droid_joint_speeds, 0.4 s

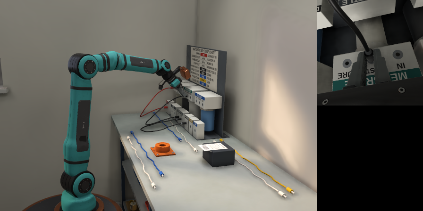R joints -26 2 99 -26 47 41, 753 262 201, 63 -4 -78, 5 100 -2, 13. Camera -33 -1621 623, 30 92 -24, 95 -31 0

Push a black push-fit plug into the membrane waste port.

[0.01, 0.03, -0.04, 0.01, 0.00, -0.02, 1.00]
